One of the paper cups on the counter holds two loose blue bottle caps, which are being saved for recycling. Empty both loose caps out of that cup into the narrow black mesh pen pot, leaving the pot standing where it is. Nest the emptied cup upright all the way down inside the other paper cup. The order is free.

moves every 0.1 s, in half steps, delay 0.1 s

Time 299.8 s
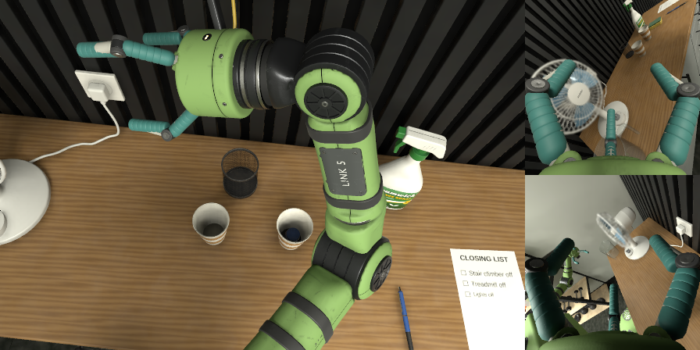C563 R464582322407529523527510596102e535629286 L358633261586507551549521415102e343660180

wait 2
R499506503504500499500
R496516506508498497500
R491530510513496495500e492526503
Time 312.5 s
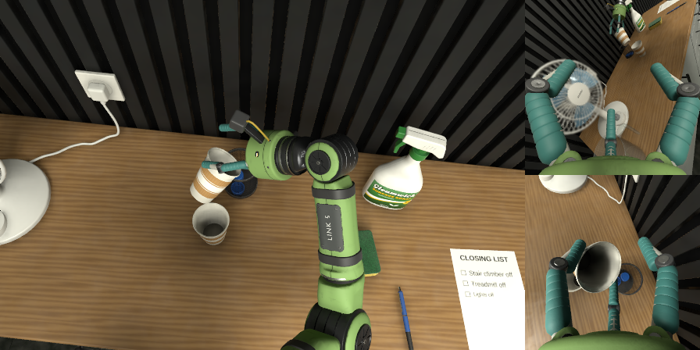C563 R486658342426558534499448585078e537665266 L358633261586507551549521415102e343660180

R484490478533488461500
R484494478533488461500
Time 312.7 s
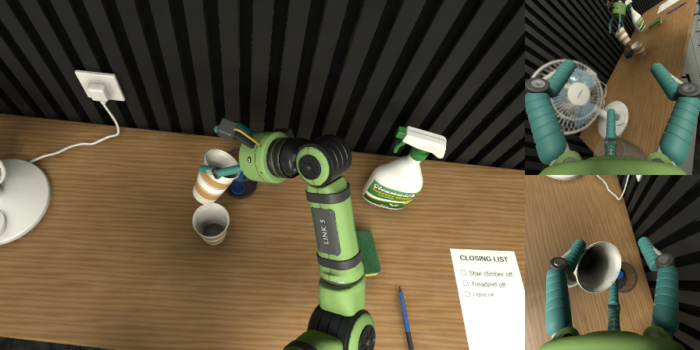C563 R485656340431562537490441580078e538664265 L358633261586507551549521415102e343660180

R484498478533488461500e506496494
R487500479533486461500
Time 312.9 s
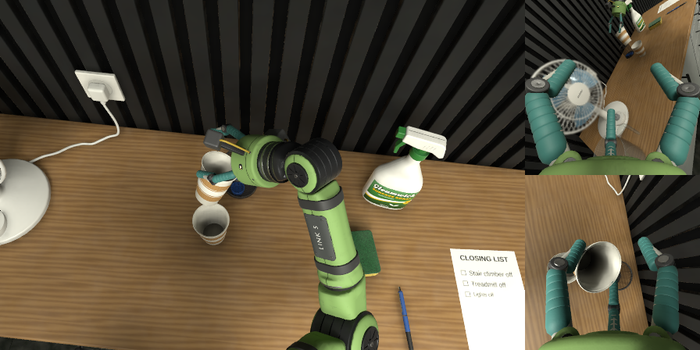C563 R484656339436565541481435574078e539663265 L358633261586507551549521415102e343660180

R487504481531486460500
R490508482531486462500
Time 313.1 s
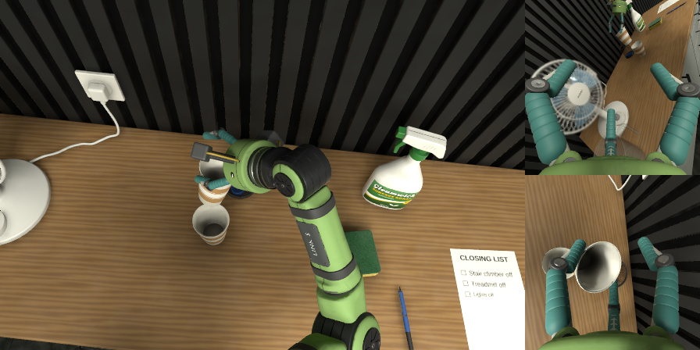C563 R483656337442568545471431566078e540663264 L358633261586507551549521415102e343660180

R492508488527488468500
R495508491523492473500
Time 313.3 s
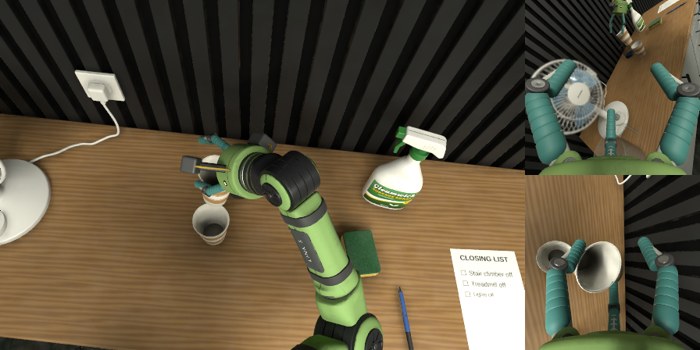C563 R482657336447570549461429559078e540663264 L358633261586507551549521415102e343660180

hold
R497502499508498491500
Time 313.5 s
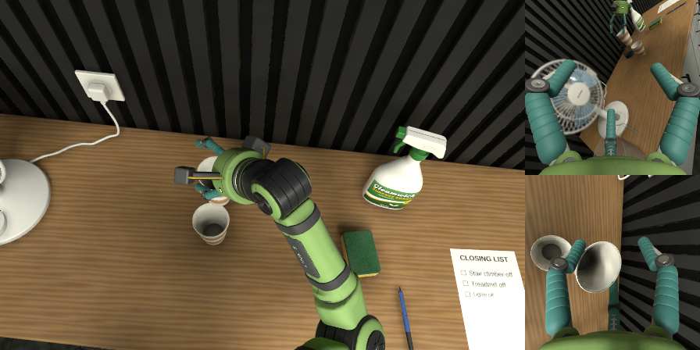C563 R482657335451570552455429554078e541663263 L358633261586507551549521415102e344660180

hold
hold
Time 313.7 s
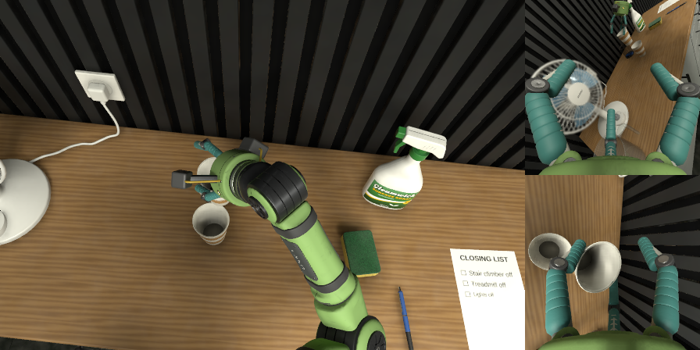C563 R482657335453570553453429552078e541663262 L358633261586507551549521415102e344660180

R500500500
hold
R499500496
R495498480
